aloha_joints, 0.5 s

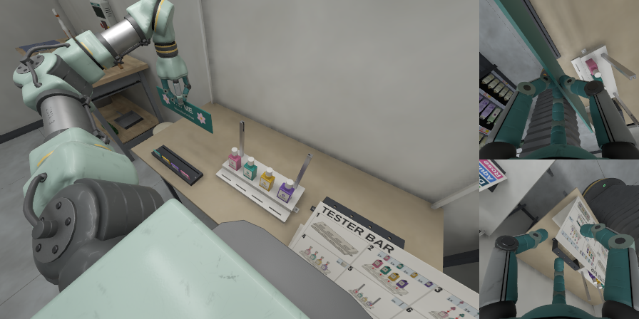R joints 132 83 -108 114 -131 143 47, 335 -458 1217, -1 0 -100, -34 94 0, 61, tips 0 -28 147, 38 22 146, -38 22 147. L joints 120 81 -103 92 -137 137 -41, 383 554 1188, -2 0 -100, 100 0 -2, 0, tips 0 8 146, 5 -5 146, -5 -5 146. Torso joints 484. Base. Head 38 50. Camera 85 49 1516, 50 40 -76, 62 -78 0
[2.091, 1.415, -1.802, 1.599, -2.385, 2.388, -0.716, 0.00, 0.000, 0.008, 0.146, 0.005, -0.005, 0.146, -0.005, -0.005, 0.146, 2.311, 1.446, -1.880, 1.995, -2.282, 2.488, 0.827, 0.43, 0.000, -0.028, 0.147, 0.038, 0.022, 0.146, -0.038, 0.022, 0.147, 0.484, 0.000, 0.000, 0.000, 0.671, 0.868]

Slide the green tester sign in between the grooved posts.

[1.909, 1.163, -1.647, 1.699, -2.212, 2.257, -0.264, 0.23, 0.000, -0.018, 0.128, -0.024, 0.014, 0.118, 0.025, 0.014, 0.117, 2.313, 1.446, -1.880, 1.995, -2.283, 2.490, 0.825, 0.43, 0.000, -0.028, 0.147, 0.038, 0.022, 0.146, -0.037, 0.021, 0.147, 0.484, 0.000, 0.000, 0.000, 0.669, 0.868]
